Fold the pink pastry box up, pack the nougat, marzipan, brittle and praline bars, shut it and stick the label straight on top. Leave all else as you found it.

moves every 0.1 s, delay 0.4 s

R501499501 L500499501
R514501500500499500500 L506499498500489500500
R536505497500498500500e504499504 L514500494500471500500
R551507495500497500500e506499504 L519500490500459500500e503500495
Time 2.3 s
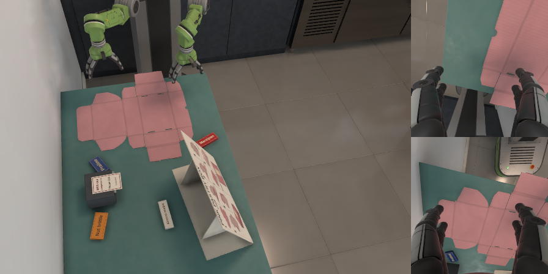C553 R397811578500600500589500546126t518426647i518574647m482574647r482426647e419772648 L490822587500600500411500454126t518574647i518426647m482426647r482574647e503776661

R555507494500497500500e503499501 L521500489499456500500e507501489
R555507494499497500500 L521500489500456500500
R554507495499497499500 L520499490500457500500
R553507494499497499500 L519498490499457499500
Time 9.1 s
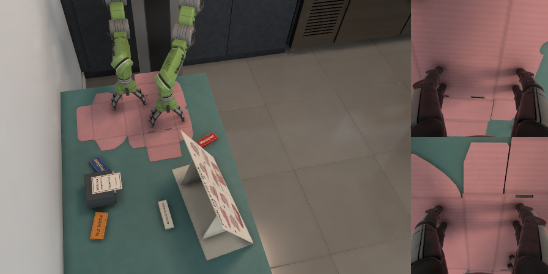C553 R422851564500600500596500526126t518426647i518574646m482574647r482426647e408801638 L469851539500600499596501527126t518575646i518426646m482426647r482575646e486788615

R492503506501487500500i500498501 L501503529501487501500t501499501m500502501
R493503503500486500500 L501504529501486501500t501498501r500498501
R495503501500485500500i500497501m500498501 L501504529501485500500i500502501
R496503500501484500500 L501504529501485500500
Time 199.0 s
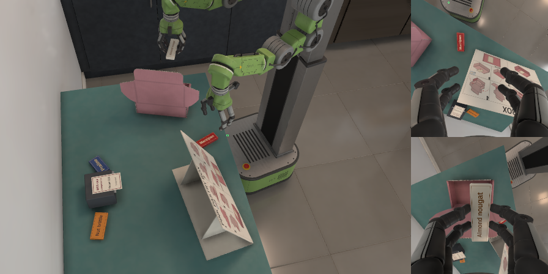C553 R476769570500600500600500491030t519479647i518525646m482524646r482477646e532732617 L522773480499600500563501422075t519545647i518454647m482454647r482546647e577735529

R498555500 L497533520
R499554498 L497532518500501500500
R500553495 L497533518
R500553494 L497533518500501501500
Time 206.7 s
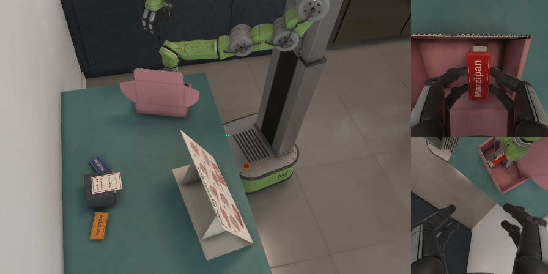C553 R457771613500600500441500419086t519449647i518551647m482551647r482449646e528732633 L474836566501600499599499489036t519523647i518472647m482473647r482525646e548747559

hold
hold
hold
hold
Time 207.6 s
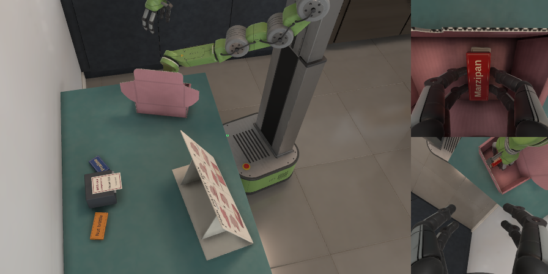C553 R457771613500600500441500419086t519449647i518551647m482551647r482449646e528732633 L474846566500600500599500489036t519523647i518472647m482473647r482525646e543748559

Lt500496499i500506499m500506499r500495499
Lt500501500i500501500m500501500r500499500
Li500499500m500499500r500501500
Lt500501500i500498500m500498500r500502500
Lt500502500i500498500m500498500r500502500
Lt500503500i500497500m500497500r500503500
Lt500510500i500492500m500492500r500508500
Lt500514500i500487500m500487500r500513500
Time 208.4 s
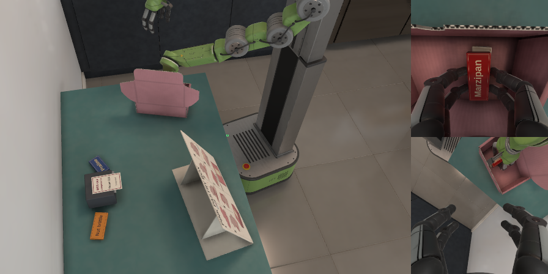C553 R457771613500600500441500419086t519449647i518551647m482551647r482449646e528732633 L474847566500600500599500490038t519525647i518471647m482472647r482526646e543748559

Lt500518500i500483500m500484500r500517500
Lt500516500i500484500m500485500r500517500
Li500491500m500491500
Li500497500
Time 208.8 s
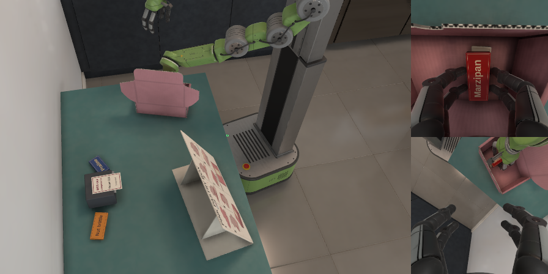C553 R457771613500600500441500419086t519449647i518551647m482551647r482449646e528732633 L474847566500600500599500490046t519529647i518468647m482468647r482529646e543748559

hold
hold
hold
hold
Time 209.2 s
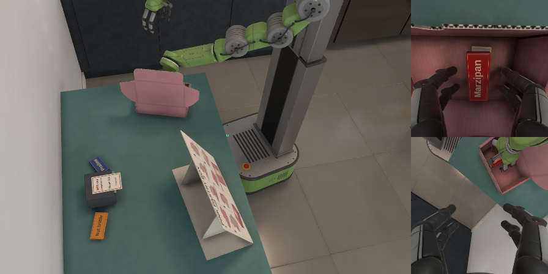C553 R457771613500600500441500419086t519449647i518551647m482551647r482449646e528732633 L474847566500600500599500490083t519548647i518450647m482452647r482548647e543748559

L502487500
L502465500
L503449500
Re498501499 L505444500e516492499
L508444501500498500500
L511446502500496499500
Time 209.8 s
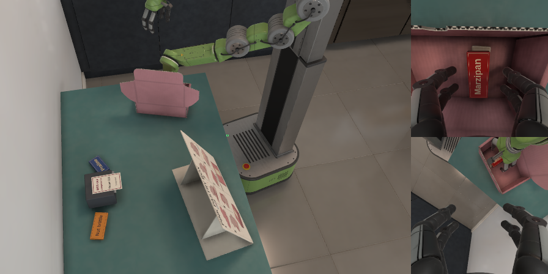C553 R457771613500600500441500419086t519449647i518551647m482551647r482449646e528732633 L474843566500600500599500490084t519550647i518450647m482451647r482550647e544748559

L515447502500496499500
L518447503500495499500
L521448503500494499500
L521448503500494498500
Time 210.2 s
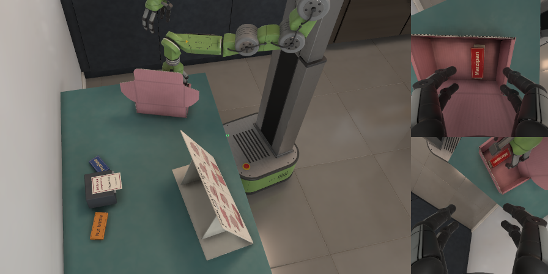C553 R457771613500600500441500419086t519449647i518551647m482551647r482449646e528732633 L476819566498600499600502492084t519550647i518450647m482451647r482550647e553746559

L521448502500494498500
L521448501500494498500e510483499
L520454490501494499500e509491496
L517463473500494499500e506495491
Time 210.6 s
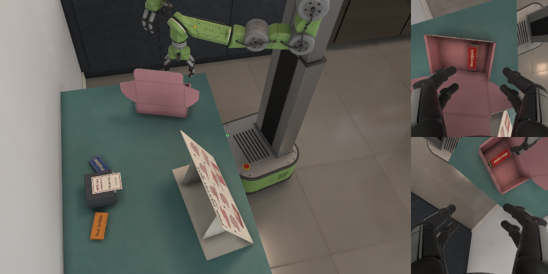C553 R457771613500600500441500419086t519449647i518551647m482551647r482449646e528732633 L484797567498600499600502499084t519550647i518450647m482451647r482550647e561739558

L514476458500494498500e504498486
Re499500499 L511488450500495498500e500504483
L508495445500495499500
L507498444500496499500
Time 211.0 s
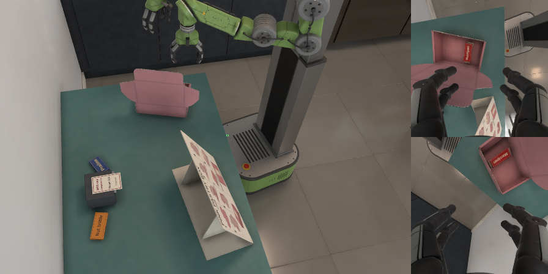C553 R457771613500600500441500419086t519449647i518551647m482551647r482449646e528732633 L492776564498600500600502508084t519550647i518450647m482451647r482550647e567733557

L508497445500496500500
L508498446499496500500
L507498458499496500500
L504499480
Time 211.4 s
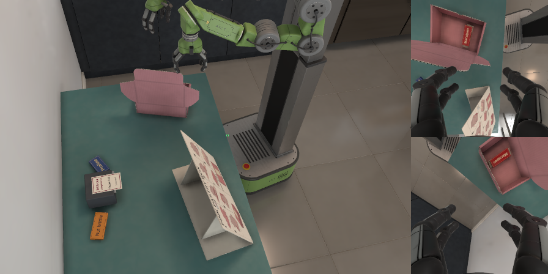C553 R457771612500600500441500419086t519449647i518551647m482551647r482449646e528733633 L495772542500600500599500515084t519550647i518450647m482451647r482550647e568734551

hold
hold
hold
hold
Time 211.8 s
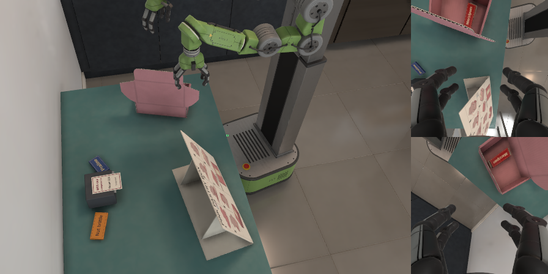C553 R457771612500600500441500419086t519449647i518551647m482551647r482449646e528732633 L497771522500600500598500521084t519550647i518450647m482451647r482550647e568733543

hold
hold
hold
L501499501 B501503499
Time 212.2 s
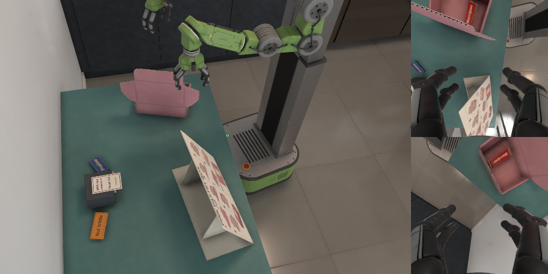C553 R457771613500600500441500419086t519449647i518551647m482551647r482449646e528732633 L497771522500600500598500521084t519550647i518450647m482451647r482550647e568733543

B504512496
B508525491
B512537487
B516546485
B518553483
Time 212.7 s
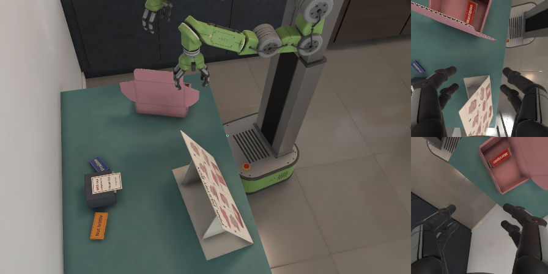C553 R457771612500600500441500419086t519449647i518551647m482551647r482449646e528732632 L497771522500600500598500521084t519550647i518450647m482451647r482550647e568733542

B519557482
B519556481
B517551482
B515544485
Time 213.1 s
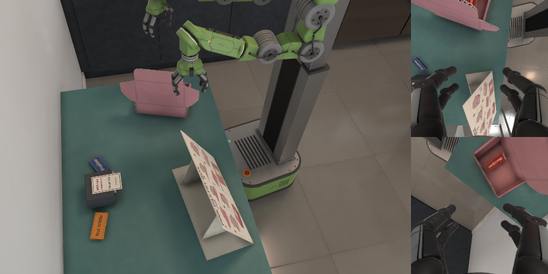C553 R459771603500600500439500421086t519449647i518551647m482551647r482449646e530732619 L495771512500600499598500517084t519550647i518450647m482451647r482550647e567733528

B511534489
B507523492
B504511496
B505505498
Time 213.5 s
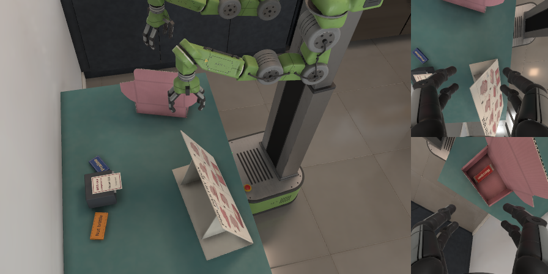C553 R461771584500600501434500425086t519449647i518551647m482551647r482449646e533732599 L493771490500600500599500512084t519550647i518450647m482451647r482550647e565733505

B510508498
B517517495
B525525493
B533531491
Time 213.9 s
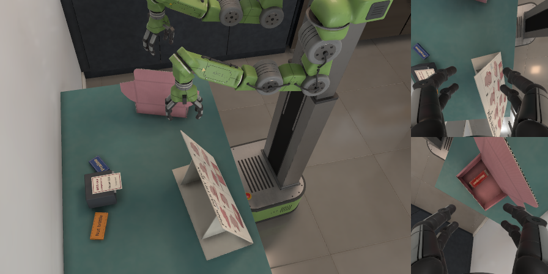C553 R462771576500600501432500426086t519449647i518551647m482551647r482449646e535733589 L491771482500600500600500509084t519550647i518450647m482451647r482550647e564733495

B539537489
B542541488
B545544487
B548546486
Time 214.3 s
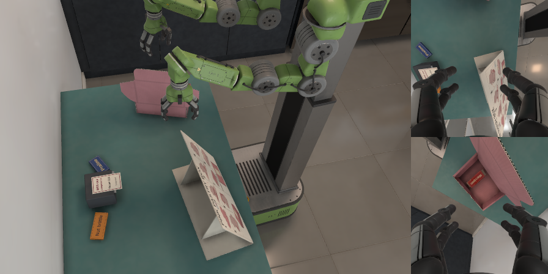C553 R458771573500600499431499427086t519449647i518551647m482551647r482449646e530732581 L486770479499600499600501508084t519550647i518450647m482451647r482550647e558733487

B548545486
B547545487
B545543487
B542540488
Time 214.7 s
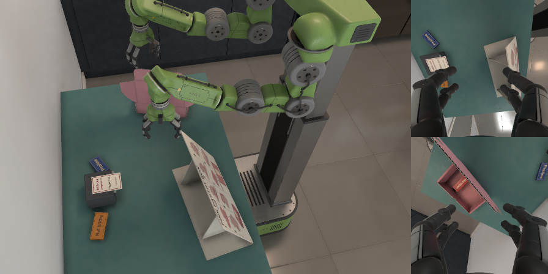C553 R446771553500600500429500430086t519449647i518551647m482551647r482449646e519733562 L471771458500600500600500505084t519550647i518450647m482451647r482550647e544733467

B537536490
B532531491
B525524492
B518517495
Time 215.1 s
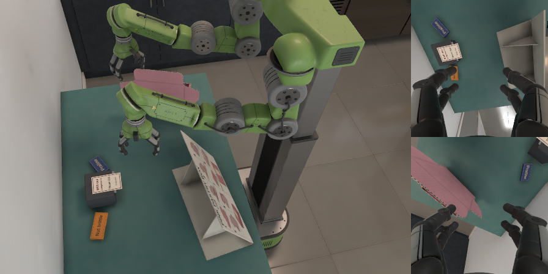C553 R432771535500600500426500433086t519449647i518551647m482551647r482449646e506732541 L453771439500600500600500500084t519550647i518450647m482451647r482550647e527733445

B510509498
hold
hold
hold
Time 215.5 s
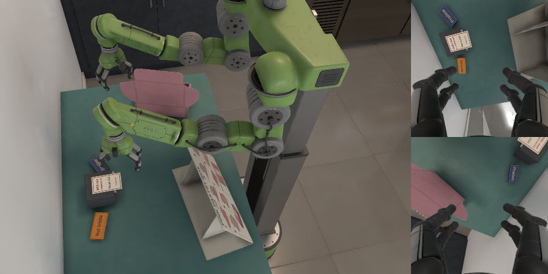C553 R422771522500600501424500435086t519449647i518551647m482551647r482449646e497732526 L440771425500600500600500498084t519550647i518450647m482451647r482550647e515733430

hold
hold
hold
hold
